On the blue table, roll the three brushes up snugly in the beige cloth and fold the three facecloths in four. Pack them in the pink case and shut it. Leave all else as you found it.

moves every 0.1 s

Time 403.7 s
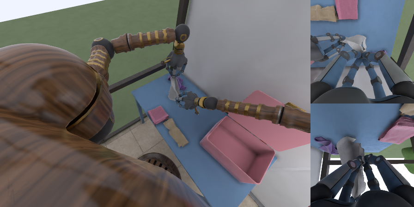C558 R547684375448565555417445488000t500491683i516503682m502510684r487497681e643577273 L535642402500600500403500524007t500514679i517499680m500487679r486499680e432581382 E535558

R508483474490501492500i482497490 L498501487499499500500
R508482475490501492500 L498501487
R508481476489501491500 L498501486500499500500e499503499
R507479477489501491500 L498501486e499503499
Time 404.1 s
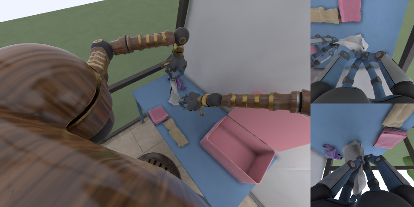C558 R551677363460580545410456498000t500491683i516503682m502510684r487497681e640553278 L533644396500600500403500523007t500514679i517499680m500487679r486499680e430582382 E535558

R507478478489501491500e475444517 L497501486500499500500e500504499
R506479478489501491500e481458510 L497501486
R505479478489501492500e485467506 L499501486500499500500
R505479479490501492500e491478502 L499501487
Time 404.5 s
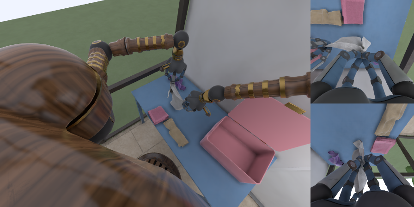C558 R555668353472590532405468507000t500491683i516503682m502510684r487497681e634533281 L533645391500600500402500521007t500514679i517499680m500487679r486499680e429584381 E535558

R504479481490502492500e496489500 L498501487500499501500
R503478483490502492500e498495500 L498500487
R503479485490501492500e500499500 L498500487500499500500
R502479486491501493500e500503501 L498501488
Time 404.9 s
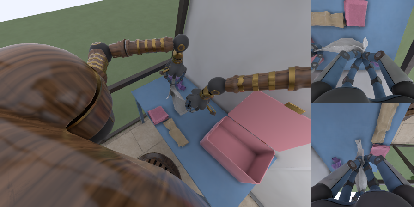C558 R557661346482596521403480513000t500491683i516503682m502510684r487497681e634528279 L532646386500600500402500520007t500514679i517499680m500487679r486499680e428585381 E535558

R501480487491501493500e500506502 L498501489
R500481489492501493500e499507504 L499500489500499500500
R500482491493501494500 L499500490
R500484492493501495500 L499500490
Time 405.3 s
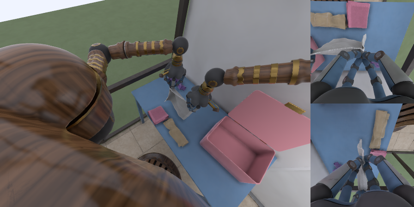C558 R558653341494600508402493516000t500491683i516503682m502510684r487497681e633527280 L531647382500600500402500518007t500514679i517499680m500487679r486499680e427586380 E535558

R500486493494501495500e492500508 L499500491
R500488495495501496500e495505507 L499499493500499500500
R500493496497501498500e497506505
Re499506503
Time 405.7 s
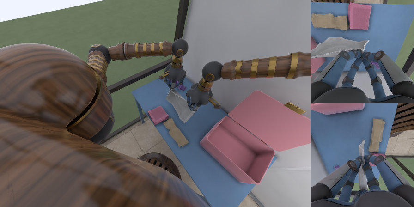C558 R559648338499600500402499518000t500491683i516503682m502510684r487497681e631526281 L530648379500600500402500518007t500513679i517499680m500487679r486499680e427587380 E535558

R500498499 L500498498
hold
hold
R500498498
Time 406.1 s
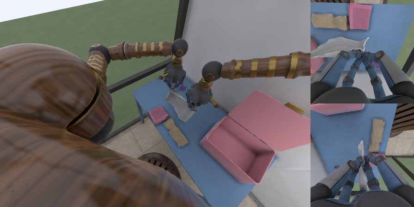C558 R559648339499600500402499518000t500491683i516503682m502510684r487497681e631526282 L530648379500600500402500518007t500513679i517499680m500487679r486499680e426587380 E535558

hold
hold
hold
hold
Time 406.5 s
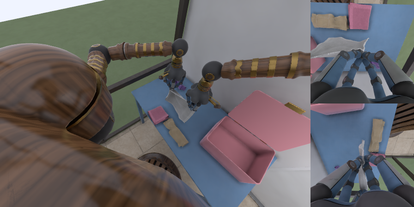C558 R559648338499600500402499518000t500491683i516503682m502510684r487497681e631526281 L530648379500600500402500518007t500513679i517499680m500487679r486499680e426587380 E535558

hold
hold
hold
hold
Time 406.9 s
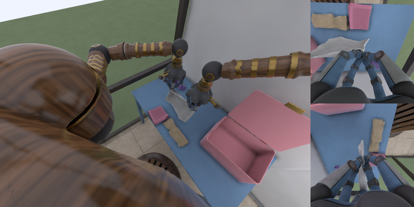C558 R559648338499600500402499518000t500491683i516503682m502510684r487497681e631526281 L530648379500600500402500518007t500513679i517499680m500487679r486499680e426587380 E535558

hold
hold
hold
hold
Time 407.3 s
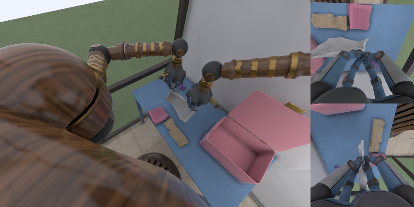C558 R559648338499600500402499518000t500491683i516503682m502510684r487497681e631526281 L530648379500600500402500518007t500513679i517499680m500487679r486499680e426587380 E535558

hold
hold
R500500496 L500506496
R500502494 L500513494
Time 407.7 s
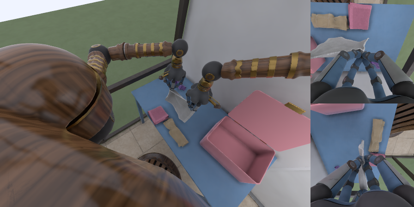C558 R559648338499600500402499518000t500491683i516503682m502510684r487497681e631526281 L530649379500600500402500518007t500513679i517499680m500487679r486499680e426588379 E535558

R501503493 L501515494
R501504494 L501515495
R503508497 L503515498
R506512501 L505514501
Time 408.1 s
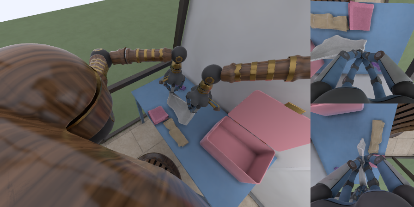C558 R559651336499600500402499518000t500491683i516503682m502510684r487497681e632528281 L531656378500600500402500518007t500513679i517499680m500487679r486499680e427593378 E535558

R508514503 L506513503
R508514503e499512505 L507513504
R507513503e499512505 L508514503
R508512503 L507513504
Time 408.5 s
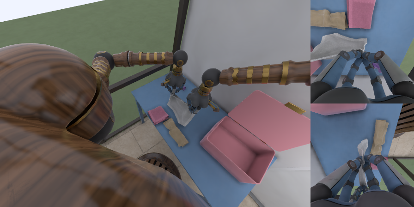C558 R562658339499600500402499518000t500491683i516503682m502510684r487497681e632533283 L534664380500600500402500518007t500513679i516498680m500487679r486499680e430596378 E535558

R508513504 L508512504
R509512504 L509512505
R509512504 L509512505e511504501
R509512504 L509512505
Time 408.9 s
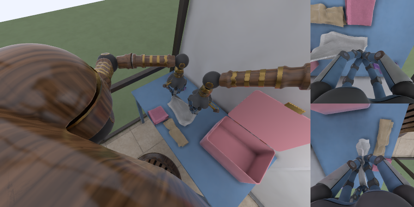C558 R566664341499600500402499518000t500491683i516503682m502510684r487497681e634538283 L537669382500600500402500518007t500513679i516498680m500487679r486499680e433598378 E535558

R509512505 L509511505
R510512505e499513504 L509511505
R509512504 L509512505
R509511504 L509512504
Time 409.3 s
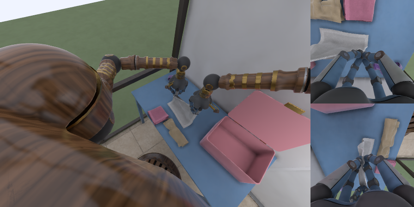C558 R570671344499600500402499518000t500491683i516503682m502510684r487497681e634542284 L542677385500600500402500518007t500513679i516498680m500487679r486499680e438600378 E535558

R509512504 L508512505
R510512505 L509511505
R510511505 L510511505
R510510505 L510511506
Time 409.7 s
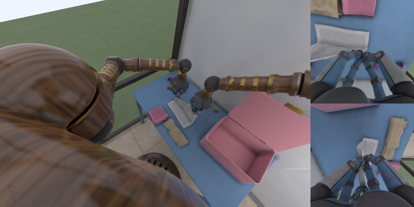C558 R574677347499600500402499518000t500491683i516503682m502510684r487497681e635548284 L546683388500600500402500518007t500513679i516498680m500487679r486499680e442603377 E535558

R510511505e498511503 L510510506
R511510506e498512504 L510510505e515504501
R511509506 L510510506
R511510506 L510509506
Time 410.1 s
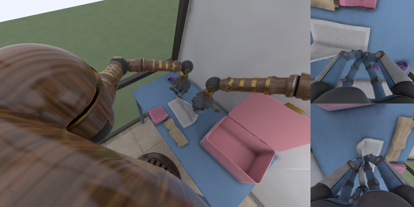C558 R578681350499600500402499518000t500491683i516503682m502510684r487497681e635551284 L549687391500600500402500518007t500513679i516498680m500487679r486499680e447604378 E535558

R511511505 L510510505
R511510505 L511510506
R511510506 L511510506
R509510505 L509509506
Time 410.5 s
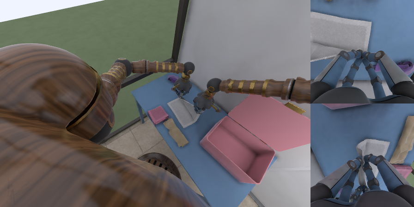C558 R583688353499600500402499518000t500491683i516503682m502510684r487497681e635556284 L555693394500600500402500518007t500513679i516498680m500487679r486499680e453606377 E535558

R506505502 L506505503
hold
hold
hold
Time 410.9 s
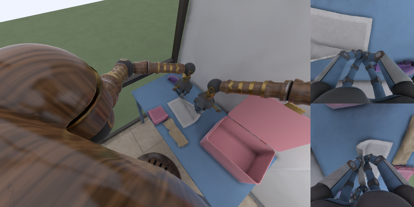C558 R585689354499600500402499518000t500491683i516503682m502510684r487497681e635558284 L556695395500600500402500518007t500513679i516498680m500487679r486499680e454606377 E535558

R500498499
hold
hold
hold
R494500494502501496500e491497509 L496500496500501500500
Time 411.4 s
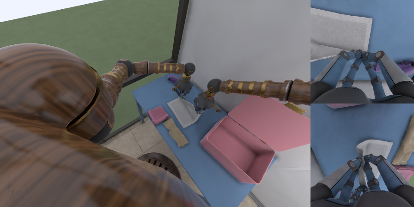C558 R585689354499600500402499518000t500491683i516503682m502510684r487497681e635558284 L556695395500600500402500518007t500513679i516498680m500487679r486499680e454606377 E535558

R487502490504501492500e485492514 L491502493500502500500
R483502488505501490500e487501512 L489503491e494505498
R484502488505502490500e492513508 L489503491500502500500
R486502488505502490500 L491502492
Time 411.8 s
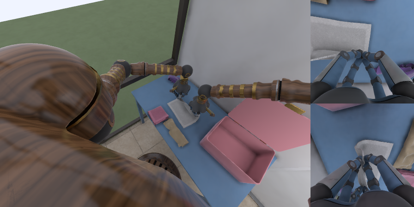C558 R579692350515599508403513521000t500491683i516503682m502510684r487497681e631557288 L552697392500600500402500521007t500513679i516498680m500487679r486499680e450608376 E535558

R485505487505502491500 L491505491500502500500
R485503489505502491500 L491504492
R486504489505502491500e484516512 L491503493500502500500e499504499
R486506489506501491500e487528509 L492505493500502501500
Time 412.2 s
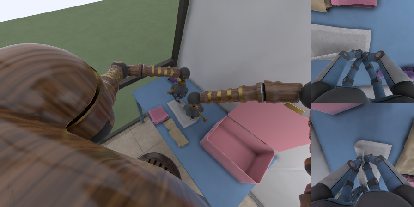C558 R573694346528595515406524525000t500491683i516503682m502510684r487498681e624559294 L548700389500600500403500523007t500513679i516498680m500487679r486499680e446609375 E535558

R487509489506501491500e485526510 L493507493500502501500
R488510490505502491500 L494508493500502500500
R488509491505502491500 L493507494500502500500
R487509491505502491500 L492507494500502500500
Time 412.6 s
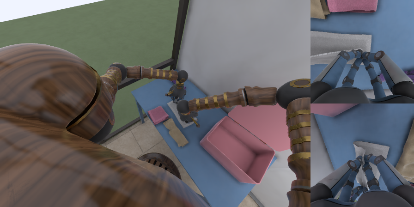C558 R568698342541589521411534530000t500491683i516503681m502510684r487498681e616568299 L545704387500600500403500526007t500513679i516498680m500487679r486499680e444611374 E535558

R488510490505501491500e479529509 L493508494500502500500
R488511490506501492500e483536504 L494508494500502500500
R490511491506502492500e480532505 L495508493
R491512492506502491500 L495508494501502500500
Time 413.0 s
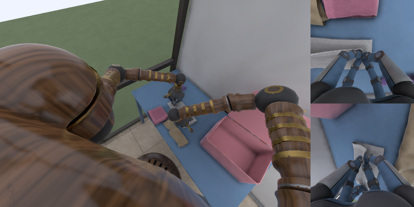C558 R563703339552581527417542535000t500491683i516503681m502510684r487498681e607580303 L542708384500600500404500528007t500513679i516498680m500487679r486499680e441613373 E535558

R491513492506501491500 L495509495
R490513492506501491500 L495508496500502500500
R491513493505502492500 L496508495
R495507495503501495500 L498504496500501500500
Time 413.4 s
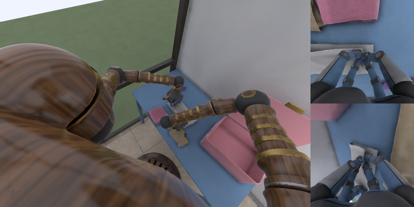C558 R560709337563571531423550540000t500491683i516503681m502510684r487498681e595590306 L540712383500600500405500531007t500514679i516498680m500487679r486499680e440615371 E535558

hold
hold
hold
hold
hold
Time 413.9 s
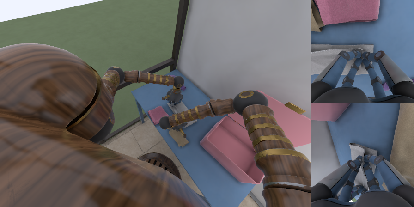C558 R560709337563571532423550540000t500491683i516503681m502510684r487498681e594591306 L540712383500600500405500531007t500514679i516498680m500487679r486499680e440615371 E535558

L500499500
L500499500
hold
hold
Rt500512493i485497491m498484491r513502492 Lt500493496i489502493m500509494r511501493
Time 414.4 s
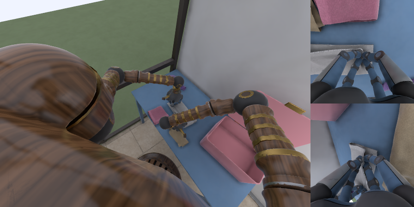C558 R560709337563571532423550540000t500491683i516503681m502510684r486498681e594591306 L540713383500600500405500531007t500514679i516498680m500487679r486499680e440615371 E535558

Rt500499498i497497495m498499496r501502496 Lt500504499i500502497m500498498r499501497
R499498498t500484497i511497497m498515497r483502501 Lt500516500i513502499m500484499r486501499
Rt500482496i515497498m498520496r483502499 Lt500516500i517502500m500480501r482501500
Rt500480497i516498500m499523497r483502499 Lt500515500i516500500m500481501r483500501
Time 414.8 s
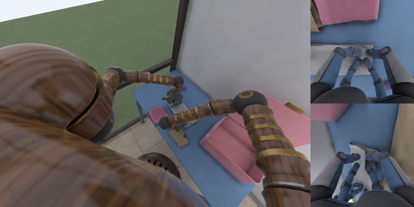C558 R559709337563571532423550540029t500476679i526500678m500524679r473500680e594591306 L540713383500600500405500531038t500529679i529500679m500471678r472500678e440615371 E535558

Rt500489499i509499501m500513499r492501499 Li508500501m500491501r491500501
Rt500495500i503500501m500505500r497500500 Lt500503500i503500500
hold
Rm500499500
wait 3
R500498498
hold
R499497499
hold
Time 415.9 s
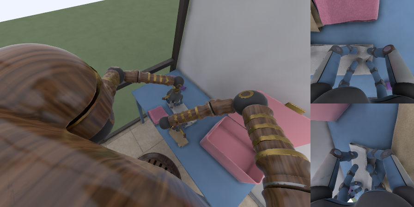C558 R559709336563571532423550540045t500468679i532500679m500532678r468500679e594591306 L540713383500600500405500531048t500534679i534500679m500466679r467500679e440615371 E535558

hold
R500498498
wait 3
R491488494 L500487498
R483478489 L500477498500498500500
